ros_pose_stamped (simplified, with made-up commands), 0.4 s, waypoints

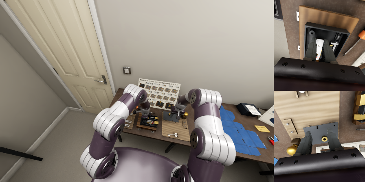R 496 -213 1021, 1 0 -100, -2 100 0, 42. L 437 30 969, 0 -8 -100, 100 2 0, 19. Base. Camera 23 17 1748, 69 16 -70, 22 -98 0
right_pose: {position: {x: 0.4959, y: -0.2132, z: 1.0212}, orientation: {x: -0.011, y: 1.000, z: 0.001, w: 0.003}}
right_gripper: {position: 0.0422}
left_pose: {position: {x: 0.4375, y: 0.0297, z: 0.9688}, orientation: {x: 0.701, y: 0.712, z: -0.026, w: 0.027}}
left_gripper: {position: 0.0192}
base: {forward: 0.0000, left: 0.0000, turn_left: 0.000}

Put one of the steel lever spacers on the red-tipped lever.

right_pose: {position: {x: 0.4958, y: -0.2133, z: 1.0212}, orientation: {x: -0.011, y: 1.000, z: 0.001, w: 0.003}}
left_pose: {position: {x: 0.4384, y: 0.0296, z: 0.9673}, orientation: {x: 0.701, y: 0.712, z: -0.026, w: 0.028}}
left_gripper: {position: 0.0113}
